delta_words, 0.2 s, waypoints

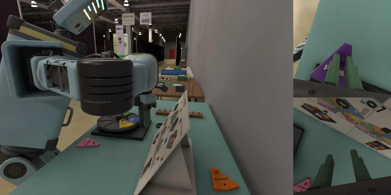R -10 265 586, 1 100 0, 48 0 -88, 32. L -196 346 1086, 0 100 0, 100 0 -1, 11. Base. Camera 433, 0 27 96, 100 0 0

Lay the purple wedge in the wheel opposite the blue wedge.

R left 1 down 1 tipaway 0 L left 10 up 30 near 70 cw 36 tipleft 1 close 10 B500500501
